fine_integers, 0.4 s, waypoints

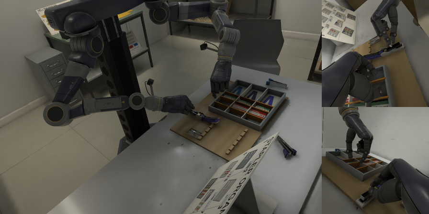R 432 -23 805, 23 60 -76, 81 32 50, 0, tips 16 39 124, 17 53 126, 7 45 63, -10 43 56, -22 42 51. L 482 101 830, 0 0 -100, -26 97 0, 18, tips 15 -24 124, 15 -70 126, 6 -43 74, -10 -40 66, -21 -39 60. Base. Camera 914 -574 1397, -62 50 -61, 71 69 -16
43236,-2326,80476,-14372,-24603,-10318,0,1583,3878,12415,1706,5322,12616,657,4550,6252,-1016,4268,5580,-2210,4163,5118,48249,10092,83022,-4133,31129,-5,1801,1482,-2388,12426,1519,-7032,12560,583,-4346,7422,-979,-3995,6609,-2115,-3871,5967,0,0,0

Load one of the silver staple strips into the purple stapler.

43297,-2085,80352,-14562,-24660,-10075,47,1780,4960,12067,1830,4299,12304,658,4504,6290,-1042,4254,5625,-2152,4197,5151,48234,10130,83023,-4133,31128,-19,1809,1469,-2399,12426,1501,-7011,12554,570,-4357,7444,-986,-3998,6565,-2088,-3875,5971,7,7,-2
